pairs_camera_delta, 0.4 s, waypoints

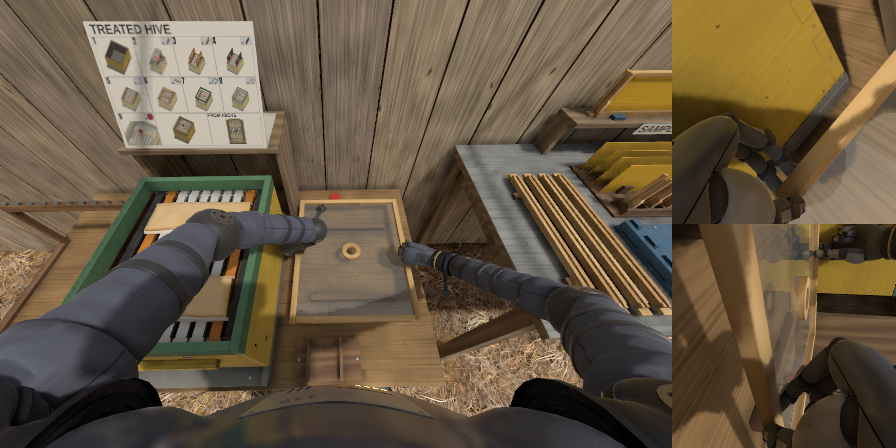R 254 95 894, -8 -24 97, -100 -3 -9, 5, tips 16 32 124, 16 59 126, 6 45 63, -10 43 56, -22 42 51. L -138 99 890, 9 58 81, 95 19 -24, 13, tips 16 -36 125, 23 -67 125, 3 -60 125, -10 -41 57, -22 -41 51. Base. Head 0 54. Camera 839, 0 -58 -81

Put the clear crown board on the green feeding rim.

R: position x=+2 y=-27 z=-36 rotation rx=+0.1 ry=+0.2 rz=+0.1 grip=-5 thumb thumb_x=+4 thumb_y=+40 thumb_z=-21 index index_x=+10 index_y=-45 index_z=-30 middle middle_x=+0 middle_y=-1 middle_z=+1 ring ring_x=+0 ring_y=+0 ring_z=+0 little little_x=+1 little_y=-1 little_z=+1 | L: position x=-2 y=-28 z=-37 rotation rx=+0.0 ry=+0.1 rz=+0.1 grip=-13 thumb thumb_x=+2 thumb_y=-44 thumb_z=-26 index index_x=-2 index_y=+22 index_z=-8 middle middle_x=+2 middle_y=+20 middle_z=-11 ring ring_x=+0 ring_y=-2 ring_z=-1 little little_x=+0 little_y=+0 little_z=+0 | base forward=+0 left=+0 turn_left=+0.0
